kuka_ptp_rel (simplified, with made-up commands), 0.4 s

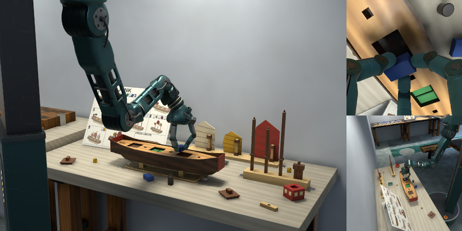R joints -36 18 93 -34 -88 -127, 469 204 858, 0 0 -100, -92 40 0, 26, tips 0 -21 152, 17 10 151, -20 11 152. Torso joints 706. Base. Camera -227 -1280 1377, 40 89 -24, 91 -41 0

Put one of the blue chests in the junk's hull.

PTP_REL {A1 0.57, A2 -1.32, A3 -1.07, A4 0.59, A5 3.52, A6 1.54}
GRIP(10.6)
